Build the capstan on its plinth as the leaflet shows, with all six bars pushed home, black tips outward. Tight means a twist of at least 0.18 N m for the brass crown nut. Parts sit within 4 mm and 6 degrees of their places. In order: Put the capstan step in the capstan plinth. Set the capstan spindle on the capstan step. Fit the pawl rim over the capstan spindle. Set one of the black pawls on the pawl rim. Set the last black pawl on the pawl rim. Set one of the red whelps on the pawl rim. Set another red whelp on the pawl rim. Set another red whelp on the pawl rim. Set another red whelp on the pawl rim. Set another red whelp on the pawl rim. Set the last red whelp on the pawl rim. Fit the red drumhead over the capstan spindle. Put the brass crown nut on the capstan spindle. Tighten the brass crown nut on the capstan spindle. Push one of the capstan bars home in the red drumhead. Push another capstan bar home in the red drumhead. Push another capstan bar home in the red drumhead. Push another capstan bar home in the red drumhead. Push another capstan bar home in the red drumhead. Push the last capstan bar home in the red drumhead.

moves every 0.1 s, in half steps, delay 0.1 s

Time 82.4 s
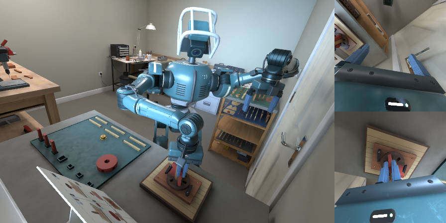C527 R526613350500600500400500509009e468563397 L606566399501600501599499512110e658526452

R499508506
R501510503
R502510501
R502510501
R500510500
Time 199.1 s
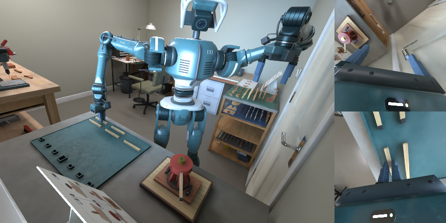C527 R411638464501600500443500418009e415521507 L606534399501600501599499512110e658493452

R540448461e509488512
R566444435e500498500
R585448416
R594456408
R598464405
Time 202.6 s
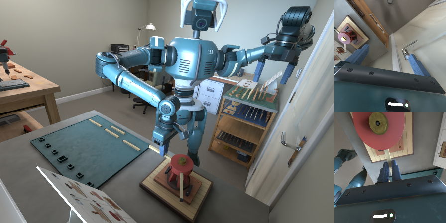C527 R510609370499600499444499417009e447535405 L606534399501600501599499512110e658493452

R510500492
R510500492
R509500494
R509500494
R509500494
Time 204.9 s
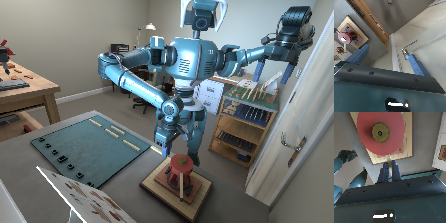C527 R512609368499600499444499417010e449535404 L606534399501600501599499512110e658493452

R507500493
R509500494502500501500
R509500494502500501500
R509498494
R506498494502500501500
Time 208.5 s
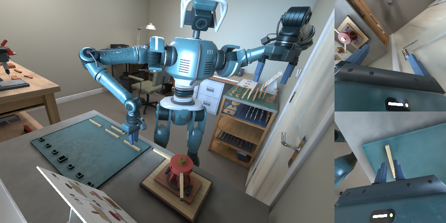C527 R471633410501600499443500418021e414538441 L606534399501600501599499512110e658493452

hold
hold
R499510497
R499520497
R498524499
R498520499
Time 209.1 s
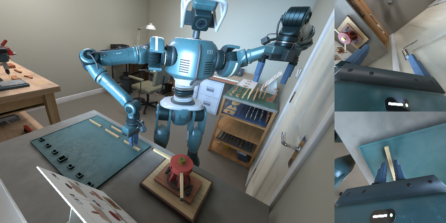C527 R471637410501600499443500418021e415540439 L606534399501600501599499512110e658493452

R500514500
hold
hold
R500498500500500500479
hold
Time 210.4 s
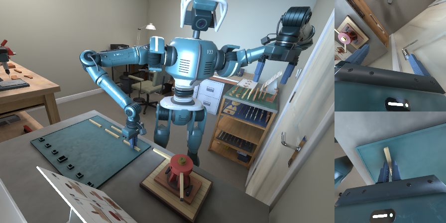C527 R471639410500600499443500418009e416540438 L606534399501600501599499512110e658493452

R555450499500524500500
R586440497500538500500
R608438489502548501500e547506423
R614440479502552501500e566506409
R615444465502554501500e578508407
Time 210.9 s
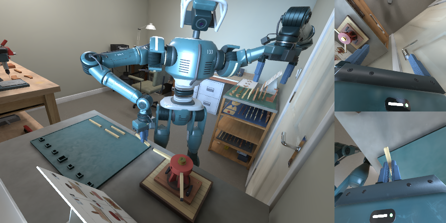C527 R490624408500600499421500438009e425541424 L606534399501600501599499512110e658493452

R613448454502556501500e587506413
R606450439500556500500e590500422
R600454425500556500500e588496434
R590462419500556500500e586494445
R577474421500550500500
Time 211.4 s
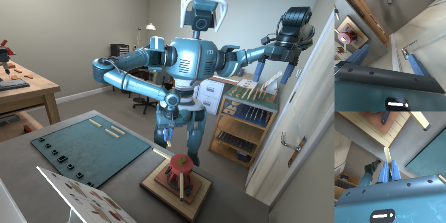C527 R516612396499600500402499479009e444541408 L606534399501600501599499512110e658493452

R551492440498536499500
R528506463498520499500
R508512484
hold
R500502500500500500500
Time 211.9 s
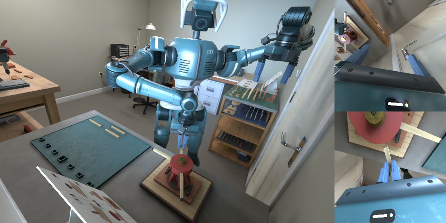C527 R528610383500600500400500507009e457542402 L606534399501600501599499512110e658493452

hold
R500500500500500500509
R499498497
R499498494
R498498492
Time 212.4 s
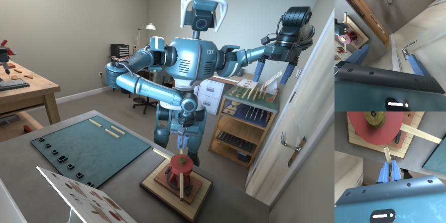C527 R528610382500600500400500507009e457542402 L606534399501600501599499512110e658493452

R499498490
R500498488
R500498488
R500500488
R500500488
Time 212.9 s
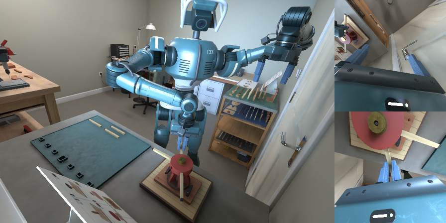C527 R528609380500600500400500507009e457542401 L606534399501600501599499512110e658493452

R500500488
R499498490
R497498489
R498500487
R500500488
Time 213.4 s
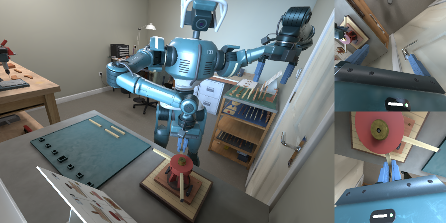C527 R528609376500600500400500507009e458542401 L606534399501600501599499512110e658493452

R499500490
R499500490503500499500
R499500490
R499500490
R497500489500502500500
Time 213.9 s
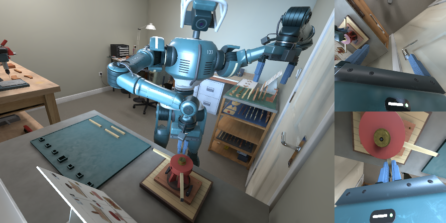C527 R528609374500600501400500507009e459542401 L606534399501600501599499512110e658493452

R499498490
R500500493
R499500494
hold
hold
hold
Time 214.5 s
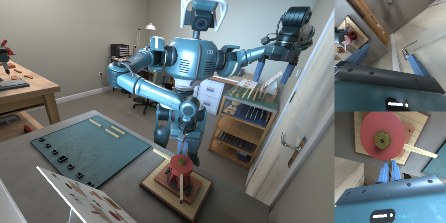C527 R528609372500600502400500508009e459542401 L606534399501600501599499512110e658493452

R499502497500500500510
R499502497500500500509
R500502500
hold
hold
hold
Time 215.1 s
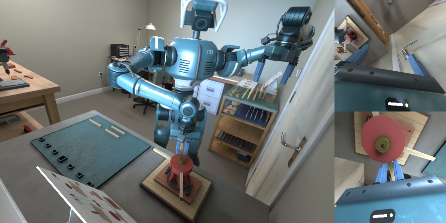C527 R528609372500600502400500508018e459542401 L606534399501600501599499512110e658493452

hold
R499486502500502500500
R491472506500504500500
R469466521500516500500
R443472540500528500503
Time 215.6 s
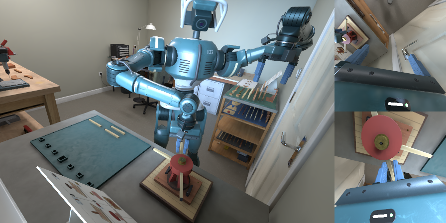C527 R525605374500600501401500513018e456540402 L606534399500600501599499512110e658493452

R415486558500542500500
R398498571502550501500
R391508578502554501500
R391514578502554501500
R391520578502554501500e406492599
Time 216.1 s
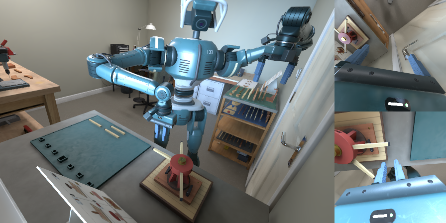C527 R502604390501600501413501549021e435538414 L606534399500600501599499512110e658493452

R392522577502554501500e414486609
R392522577502554501500e424486620
R393522575502552501500e435482629
R392526577502552501500
R393526575500552500500
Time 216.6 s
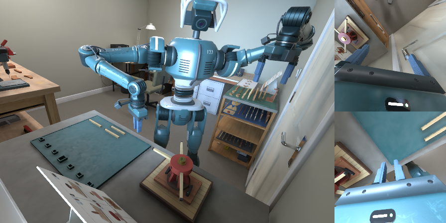C527 R474610409501600501446500584021e413535444 L606534399500600501599499512110e658493452

R394526573500552500500
R394528573501554503500
R393528575501554503500e503462624
R393528575502552501500
R392530572500552500500
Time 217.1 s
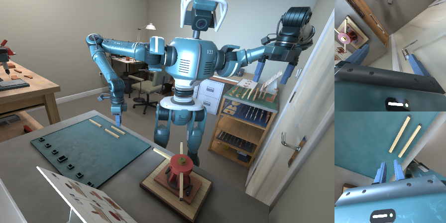C527 R442618430501600500497500600021e408523485 L606535399501600501599499512110e658493452

R391532574500552500500
R394534573500552500500
R396536574502552501500e519482554
R399538569501550503500e515498537
R407540563501544503500e509504524
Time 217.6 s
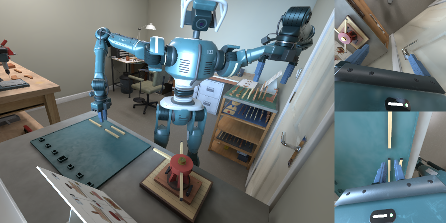C527 R414628449501600499543500590021e413517501 L606534399500600500599499512110e658493452

R434536546502532501500
R461528525500518500500
R484516511500508500500
hold
hold
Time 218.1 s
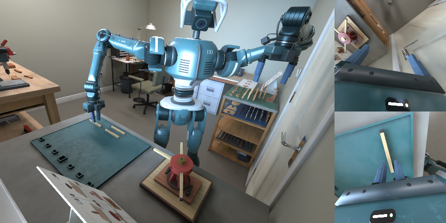C527 R405634456501600499557500582021e413519501 L606534399501600501599499512110e658493452

hold
hold
R498514496
R496526495500498500500
R496532495
R498528499
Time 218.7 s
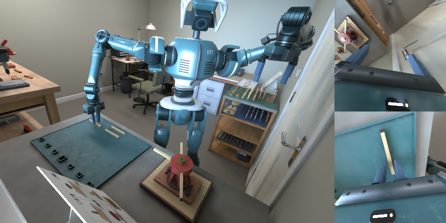C527 R404638455501600499556500583021e411521498 L606534399501600501599499512110e658493452

R500518500
hold
hold
R500500500500500500479
hold
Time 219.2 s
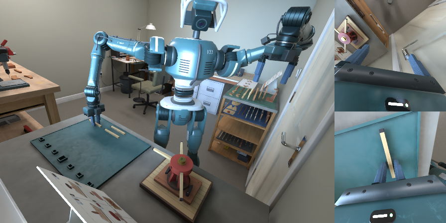C527 R404640455501600499556500583018e411522496 L606534399501600501599499512110e658493452

hold
hold
hold
hold
R504482498500498500500
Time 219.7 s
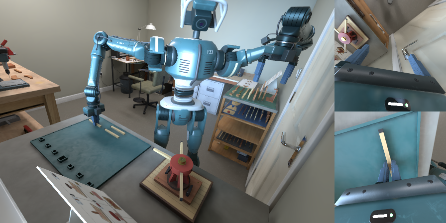C527 R404640455501600499556500583009e411522496 L606534399501600501599499512110e658493452

R511460490500492500500
R538438469500478500500e512478526
R566428447500460500500e508478514
R588434430500446500500e498488492
R599446423500438500500e489506465
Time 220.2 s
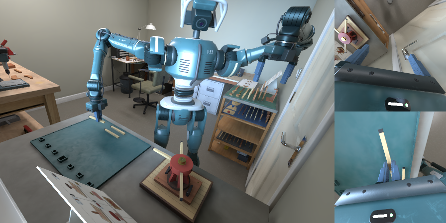C527 R416625446501600499533500594009e412517499 L606534399501600501599499512110e658493452

R608456416500434500500e480516445
R609462415500434500500e476528424
R608466416501434498500e476536413
R609466415501434498500
R608466416500434500500
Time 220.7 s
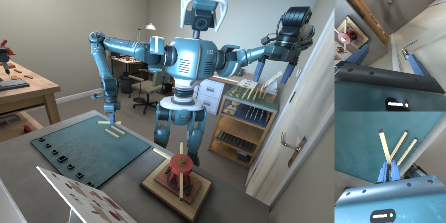C527 R442616426501600500480500598009e408522485 L606534399501600501599499512110e658493452

R608466416498434499500
R606466415498434499500
R607468413500434500500
R607468413500434500500
R609466415499434497500e556516368
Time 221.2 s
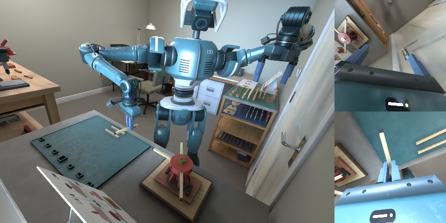C527 R473606402500600501423499564009e413535444 L606534399501600501599499512110e658493452

R609466415498432499500
R607468413498432499500
R609472415498434499500
R609474415498434499500
R610476413498432499500
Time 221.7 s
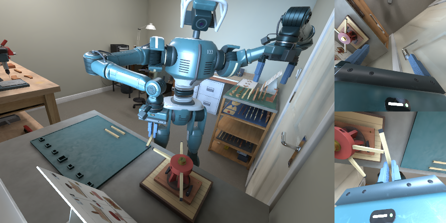C527 R502597380500600500400500509009e435537414 L606534399501600501599499512110e658493452

R611480411498432499500
R611484411498432499500
R611492411498432499500
R609502410498432499500
R606512412497434498500
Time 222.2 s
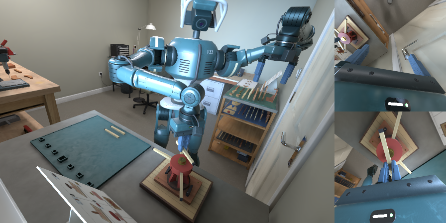C527 R532594357500600501414500449009e469536397 L606534399501600501599499512110e658493452

R593526421497442498500
R576540434496450500500
R546548456497464501500
R515550479497476501500
R494552494498488499500
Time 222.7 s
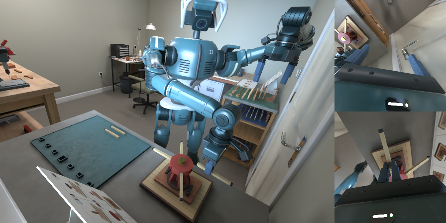C527 R549603344499600501441500419009e496540397 L606534399501600501599499512110e658493452

R490548501498494499500
R493534503
R499514502
hold
hold
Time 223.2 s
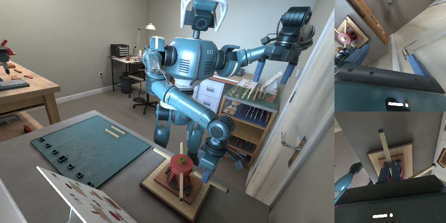C527 R547610344500600500443500418009e496544398 L606534399501600501599499512110e658493452

R500500500500500500509
R499500502
R498500503
R495498504
R495498509498500499500
R492496509
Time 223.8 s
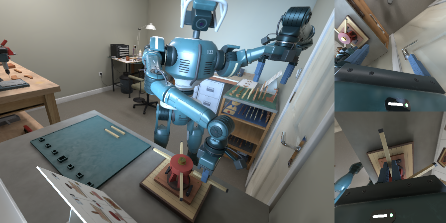C527 R547610344500600500443500418009e493544397 L606534399501600501599499512110e658493452

R492498509
R491498506
R493500507
R490500508
R489500507
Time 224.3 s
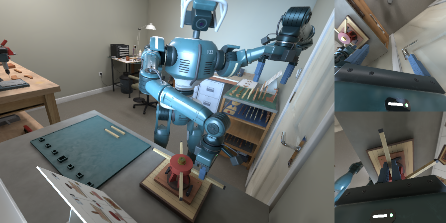C527 R545609347500600499443499418009e488543397 L606534399501600501599499512110e658493452

R489500507
R489500507
R491500506
R491500506
R490500508
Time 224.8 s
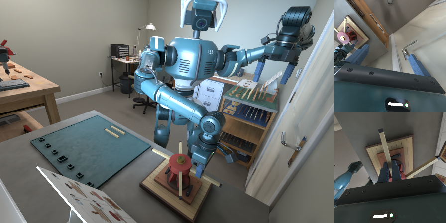C527 R542609348500600499443499418009e484544397 L606534399501600501599499512110e658493452

R490500508
R490498508
R489498507
R491500506501500498500
R492500505
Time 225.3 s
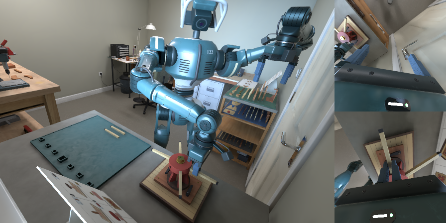C527 R540609350501600498443499418009e480543397 L606534399501600501599499512110e658493452

R493502503
hold
R500500500500500500500
R500502500
hold
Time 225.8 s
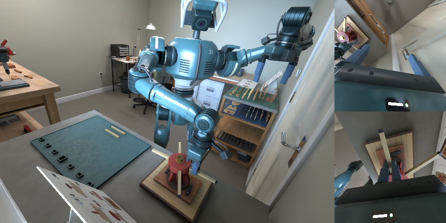C527 R539609350502600498443500418009e479543397 L606534399501600501599499512110e658493452

hold
hold
hold
hold
R499500502501500503500
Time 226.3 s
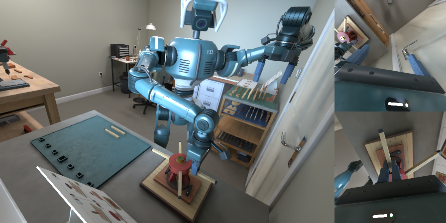C527 R539609350502600499443500418009e479544397 L606534399501600501599499512110e658493452

R496500502
R496498502500500500500
R497498501
hold
hold
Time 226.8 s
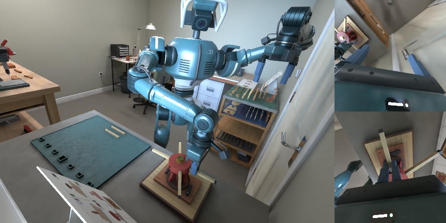C527 R539609350501600499443500418009e479543397 L606534399501600501599499512110e658493452

R500500500500500500510
R500500500500500500509
hold
hold
hold
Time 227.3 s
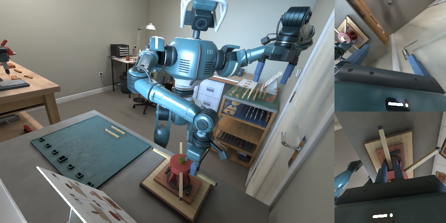C527 R539609350501600499443500418018e479543397 L606534399501600501599499512110e658493452

hold
hold
hold
hold
hold
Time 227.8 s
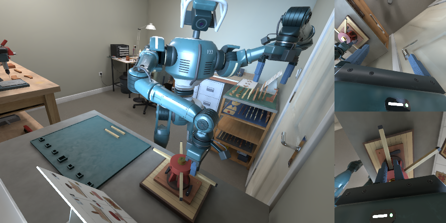C527 R539609350501600499443500418018e479543397 L606534399501600501599499512110e658493452

R499482502
R498460503
R483434513
R464424527500500500503
R436438550
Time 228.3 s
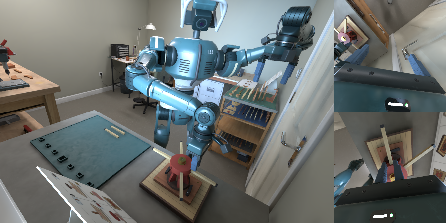C527 R536600352501600498443499418019e472538397 L606534399500600501599499512110e658493452

R414464571502500501500
R399492583
R395510590
R394524592
R396532589
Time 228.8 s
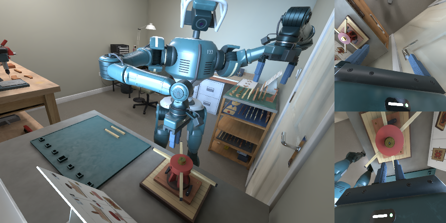C527 R513595372501600498443499418021e442536408 L606534399500600501599499512110e658493452

R397538587
R397542587
R397544587
R398546585
R401548585
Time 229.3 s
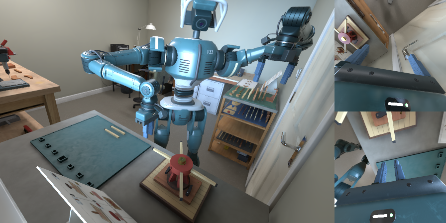C527 R486605394501600498443499418021e418537434 L606534399500600501599499512110e658493452

R402548583
R402548583
R402548583
R403550581
R403554581
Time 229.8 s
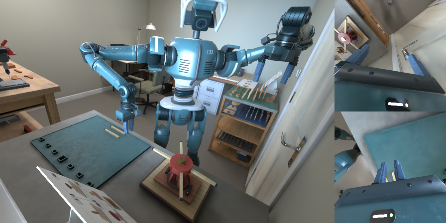C527 R459618415501600499443499418021e407530464 L606534399500600501599499512110e658493452

R408556577e496466580
R416556571e502476558
R439548549e502486532
R465536530
R486518510
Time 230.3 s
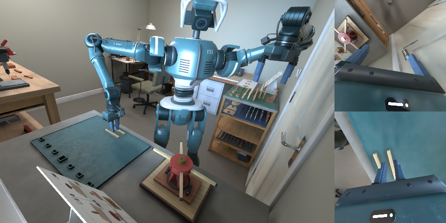C527 R439632432501600499443500418021e407524477 L606534399501600501599499512110e658493452

R496506502
hold
R500500500
R500502500
R498510499
R496520500
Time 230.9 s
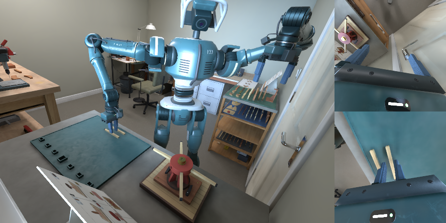C527 R438635433501600499443499418021e407525476 L606534399501600501599499512110e658493452

R496526500
R498526499
R500516500
hold
hold
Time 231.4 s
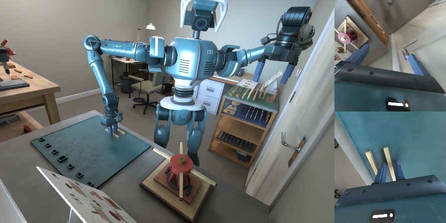C527 R437639433501600499443500418021e407527472 L606534399501600501599499512110e658493452

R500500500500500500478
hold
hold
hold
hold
